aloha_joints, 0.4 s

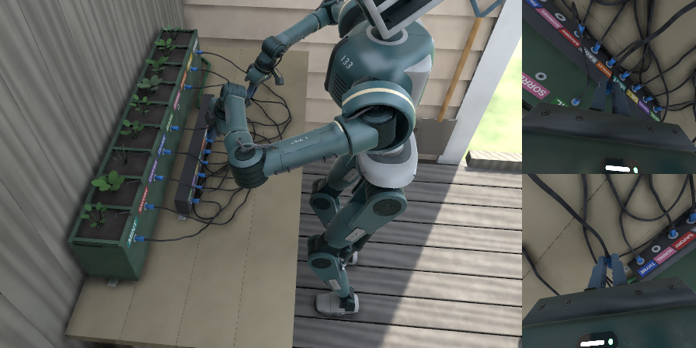R joints 31 61 -52 123 -134 68 -98, 423 -238 886, 40 14 -91, 39 87 30, 12. L joints 80 26 -93 102 -123 73 -69, 502 34 951, 41 -12 -90, -42 85 -31, 12. Torso joints 448. Base. Camera 213 1029 1961, 9 -64 -76, -99 -12 -1
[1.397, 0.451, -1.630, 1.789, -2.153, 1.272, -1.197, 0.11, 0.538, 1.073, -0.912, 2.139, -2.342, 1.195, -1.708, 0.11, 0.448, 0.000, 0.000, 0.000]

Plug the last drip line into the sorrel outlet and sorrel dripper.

[1.398, 0.247, -1.579, 1.464, -2.011, 1.066, -1.606, 0.00, 0.626, 0.904, -0.973, 1.980, -2.215, 1.092, -2.046, 0.00, 0.448, 0.000, 0.000, 0.000]
